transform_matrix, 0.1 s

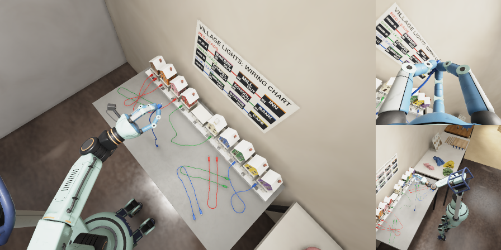R 520 189 636, 98 -10 18, -17 -89 43, 3, tips 0 -12 145, 3 2 142, -11 7 145. Base. Camera 388 -84 1247, 27 23 -93, 74 -67 5
matrix: -0.113 -0.171 0.979 0.520 0.450 -0.887 -0.103 0.189 0.886 0.429 0.177 0.636; gripper: 0.003; thumb: 0.000 -0.012 0.145; index: 0.003 0.002 0.142; middle: -0.011 0.007 0.145
base: 0.000 0.000 0.000

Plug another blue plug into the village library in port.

matrix: -0.055 -0.147 0.988 0.502 0.435 -0.894 -0.109 0.183 0.899 0.424 0.113 0.587; gripper: 0.004; thumb: -0.001 0.008 0.133; index: -0.004 -0.002 0.137; middle: 0.011 -0.015 0.124
